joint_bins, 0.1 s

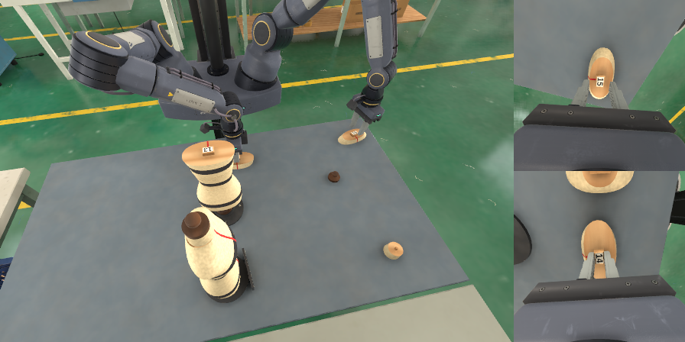R joints -3 69 37 113 -81 54 13, 337 21 30, 0 0 -100, -100 6 0, 17. L joints 37 31 -17 109 -10 26 63, 302 491 54, 0 0 -100, -97 -26 0, 37. Torso joints 589. Base. Camera 884 14 691, -58 9 -81, 17 99 -2

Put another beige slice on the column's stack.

128 127 128 128 129 128 128 0 128 128 128 128 128 128 128 86 128 128 128 128
